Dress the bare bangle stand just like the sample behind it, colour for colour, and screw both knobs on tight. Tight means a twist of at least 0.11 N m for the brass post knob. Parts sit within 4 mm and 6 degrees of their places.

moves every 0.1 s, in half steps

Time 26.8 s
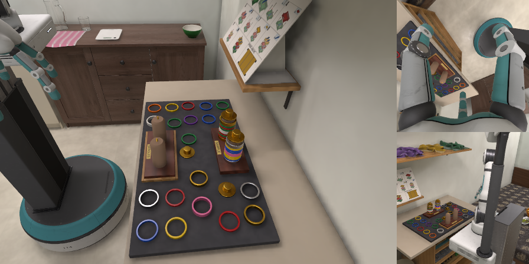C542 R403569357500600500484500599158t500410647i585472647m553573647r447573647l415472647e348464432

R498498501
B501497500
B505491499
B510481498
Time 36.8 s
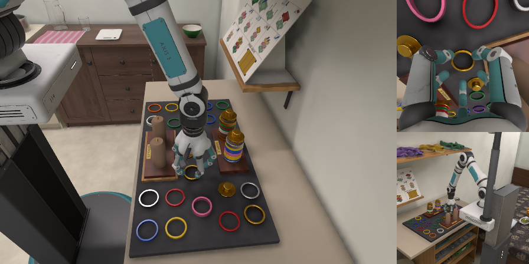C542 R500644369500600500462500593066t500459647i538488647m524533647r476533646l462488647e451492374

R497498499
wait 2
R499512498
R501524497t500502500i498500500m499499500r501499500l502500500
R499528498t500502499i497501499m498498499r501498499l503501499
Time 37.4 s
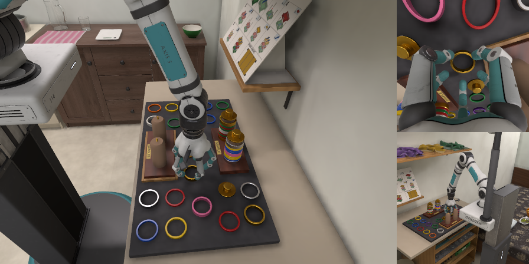C542 R500647368500600500462500593066t500459647i538488647m524533647r476533646l462488647e453494373

R499526498t500505498i494502498m496495498r504495498l506502498
R497522499t500502500i499500500m499498500r501498500l501500500
R497516499t500502500i497501500m499498500r501498500l503501500
R497510499t500502500i496501500m498497500r502498500l503501500
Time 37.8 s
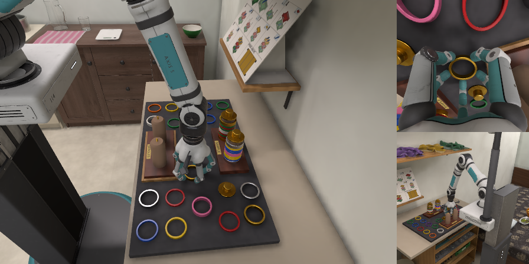C542 R500652368500600500462500593059t500463646i535489646m522530646r478530646l465489646e456498373

Rt500499501i501500501m500500501r500501501l499500501
hold
Rt500500501i499500500m500499500r500500501l501500500
Rt500504498i494502498m497496498r503496498l506502498
hold
Rt500505498i494502498m496495498r503495498
Rm497496499r503496499l506502499
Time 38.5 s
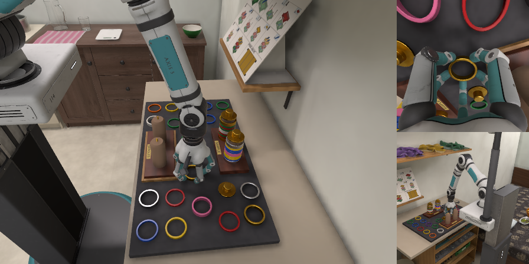C542 R500653368500600500462500593055t500464646i533489646m521529646r479529646l467489646e456498373

Rt500503500
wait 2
R499498498
R499494498
R497484499
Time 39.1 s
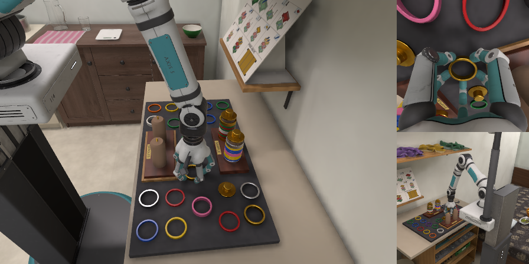C542 R500652368500600500462500593055t500464646i533489646m521529646r479529646l467489646e456498373

R498474501
R495458503
R491442508500504500500
R482422519500510500500
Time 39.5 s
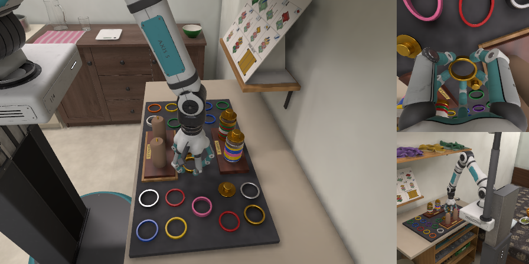C542 R498642370500600500464500593055t500464646i533489646m521529646r479529646l467489647e451491374

R475408528500514500500
R466406539500516500500
R457414548501518502500
R449426557501516502500
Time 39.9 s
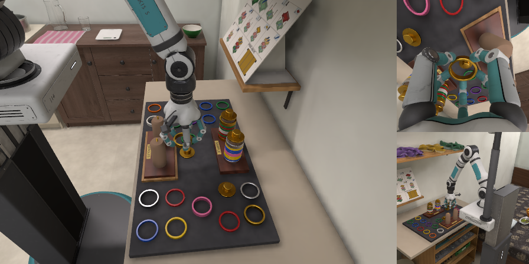C542 R490622380500600500477501597055t500464646i533489646m521529646r479529646l467489647e435476379

R442438565501516502500
R436454571501518502500
R434470575500516500500
R438492570500514500500
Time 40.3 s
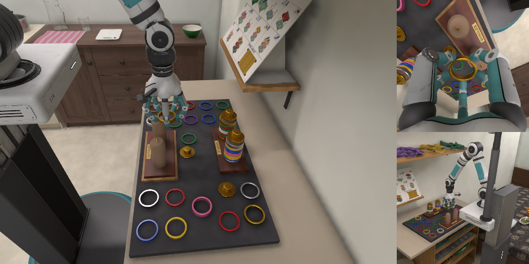C542 R477613396501600499489501599055t500464646i533489646m521529646r479529646l467489647e420467386

R444508561503514501500
R463516541
R480516520
R488512508
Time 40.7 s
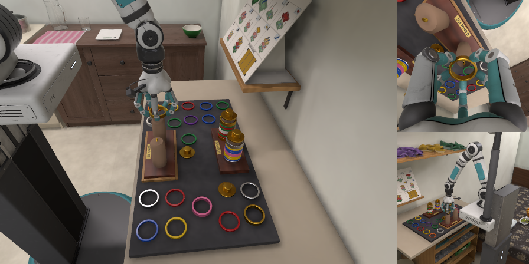C542 R469617404500600500494500600055t500464646i533489646m521529646r479529646l467489647e418467390

R495508503
hold
Rl506501498
hold
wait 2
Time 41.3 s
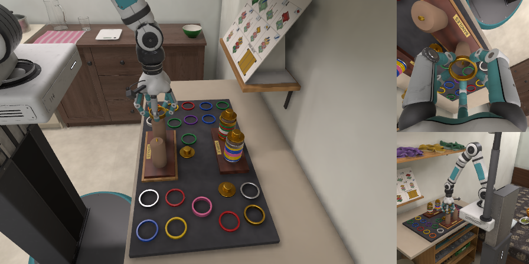C542 R469618404500600500494500600055t500464646i533489646m521529646r479529646l467489646e419467391

R495514496
R494530494
R497540495
R499546496
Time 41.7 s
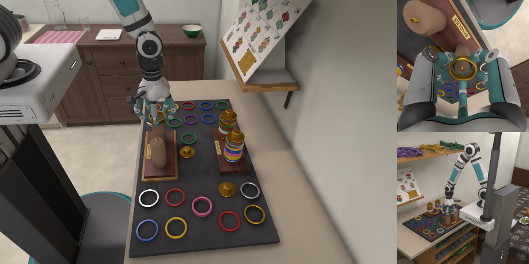C542 R469623404500600500494500600055t500464646i533489646m521529646r479529646l467489646e424470392

R499558498
R497568499
R499566498
R498558497i496501499m498497499r502498499l505501498
